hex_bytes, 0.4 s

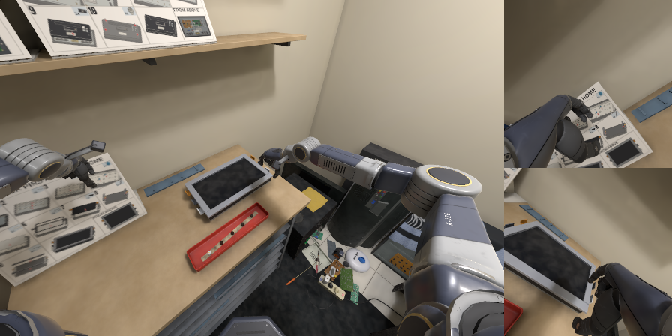R 72 508 539, -10 99 13, -63 -16 76, 47, tips 15 4 123, 15 89 124, 6 44 74, -10 41 66, -21 39 59. L -532 401 383, -12 98 14, 65 19 -74, 44, tips 15 -17 124, 23 -76 126, 6 -76 125, -10 -40 66, -22 -40 60. Base. Camera 676, 0 68 73, 100 0 0

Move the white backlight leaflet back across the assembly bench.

80380380180080080081C8008008008008008008008008008008008008008008005675AF7D28008008008A4800800800800800800800800800800800800800800800800800800
